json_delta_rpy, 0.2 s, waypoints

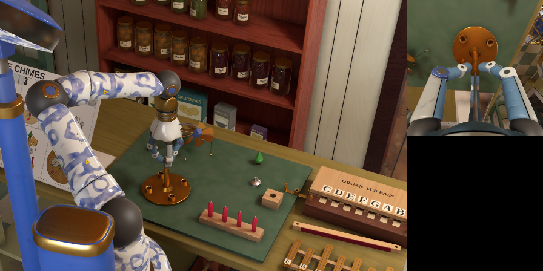R 458 -6 127, 0 0 -100, -81 58 0, 15, tips 0 -15 145, 13 8 145, -14 8 145. Base. Camera -922 -375 1246, 80 15 -59, 21 -98 4

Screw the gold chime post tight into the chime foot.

{"arm": {"position": {"x": 0.0, "y": 0.0, "z": -0.4}, "rotation": {"roll": 0.0, "pitch": 0.0, "yaw": 3.0}, "grip": 0.12, "thumb": {"thumb_x": 0.0, "thumb_y": -1.2, "thumb_z": -1.1}, "index": {"index_x": 1.0, "index_y": 1.0, "index_z": -1.0}, "middle": {"middle_x": -0.2, "middle_y": 0.7, "middle_z": -1.0}}, "base": {"forward": -0.2, "left": -0.5, "turn_left": 0.0}}
